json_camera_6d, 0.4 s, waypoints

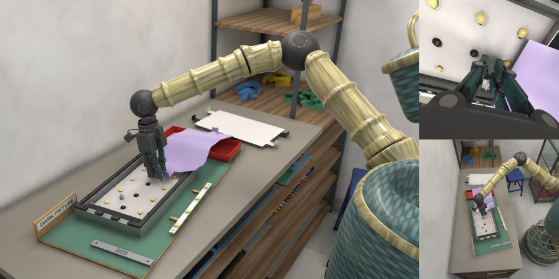R -171 103 1290, 11 91 40, 41 -41 82, 14. Camera 741, 1 -89 -46
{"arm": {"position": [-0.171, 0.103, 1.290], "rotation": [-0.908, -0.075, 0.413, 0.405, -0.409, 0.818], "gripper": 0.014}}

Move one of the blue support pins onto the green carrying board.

{"arm": {"position": [-0.168, 0.089, 1.285], "rotation": [-0.908, -0.074, 0.413, 0.406, -0.406, 0.819], "gripper": 0.000}}
